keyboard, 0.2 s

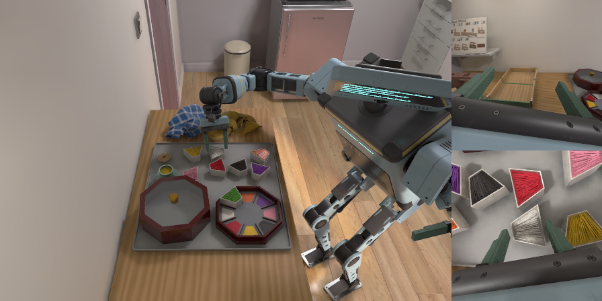R -32 914 1028, 11 88 -47, -98 0 -22, 64. L 412 582 347, -97 7 -21, -18 30 94, 110. Base. Camera 970, 0 67 74, 100 0 0

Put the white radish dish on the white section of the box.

R> d1 f7 s4
